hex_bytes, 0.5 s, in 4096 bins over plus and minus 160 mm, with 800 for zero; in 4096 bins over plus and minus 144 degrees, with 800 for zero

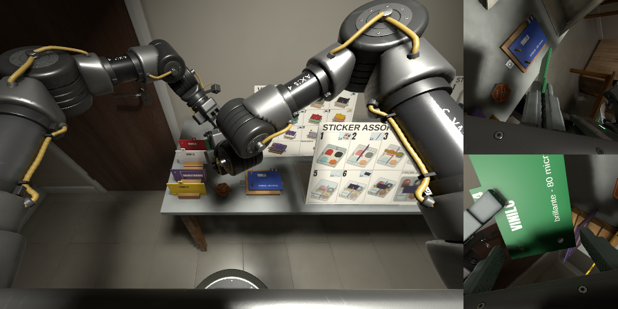R -63 424 370, -39 67 63, 26 73 -63, 99. L -20 405 427, 62 69 -38, 38 -68 -63, 2. Base. Head 0 50. Camera 618, 0 77 64, 100 0 0

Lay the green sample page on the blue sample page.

7FA8017F6800800800525800800800800800800FFF800800800800800
